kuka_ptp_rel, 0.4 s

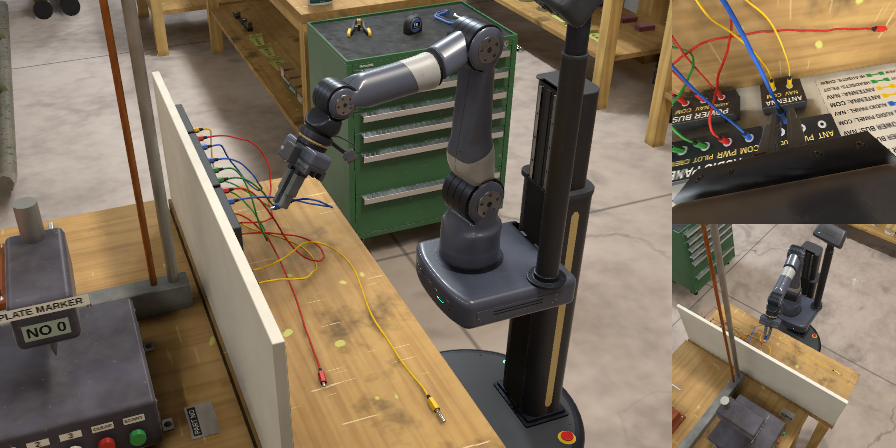R joints -11 8 84 1 53 0, 537 96 221, 56 12 -82, -20 98 1, 11. Torso joints 426. Base. Camera 890 1478 1051, -27 -80 -53, -94 33 -3

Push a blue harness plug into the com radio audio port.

PTP_REL {A1 -0.68, A2 8.24, A3 -7.35, A4 -7.55, A5 -0.18, A6 13.15}
GRIP(0.0)
